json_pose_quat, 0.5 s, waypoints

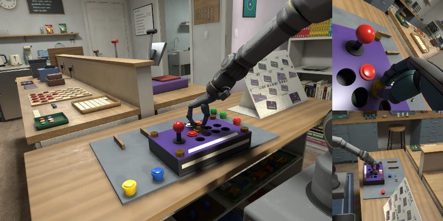R 450 85 85, 0 0 -100, 85 53 0, 11, tips 13 28 104, 20 51 105, 6 52 104. Base. Camera -61 498 358, 82 -47 -31, -51 -86 -6
{"arm": {"position": [0.450, 0.085, 0.085], "rotation": [0.002, 0.487, 0.874, 0.000], "gripper": 0.011, "thumb": [0.013, 0.028, 0.104], "index": [0.020, 0.051, 0.105], "middle": [0.006, 0.052, 0.104]}, "base": [0.000, 0.000, 0.000]}

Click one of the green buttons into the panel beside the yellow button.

{"arm": {"position": [0.491, 0.008, 0.116], "rotation": [0.001, 0.487, 0.873, -0.001], "gripper": 0.043, "thumb": [0.013, 0.011, 0.105], "index": [0.020, 0.067, 0.106], "middle": [0.006, 0.067, 0.105]}, "base": [0.001, 0.000, 0.000]}
